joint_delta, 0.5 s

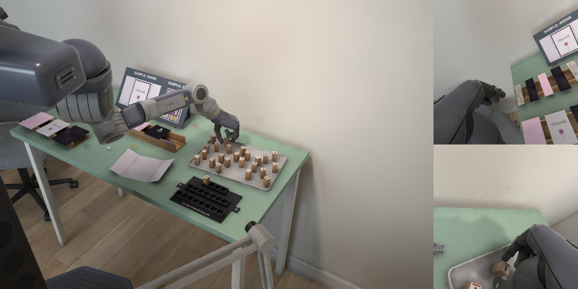R joints -22 49 66 64 -63 -57 34, 591 -381 32, 0 0 -100, 48 -88 0, 14, tips 15 27 124, 15 67 126, 6 43 74, -10 40 66, -22 39 60. L joints 70 72 -52 111 65 -98 24, 455 330 321, 0 0 -100, -100 0 0, 96, tips 15 12 123, 21 -106 124, 4 -106 125, -13 -107 122, -28 -104 102. Torso joints 500. Base. Camera -504 -684 801, 78 25 -57, 30 -95 0

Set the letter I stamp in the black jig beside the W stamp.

R500500500500500500500491t500505500i501491500m500500500r500500499l500500500 B500500500
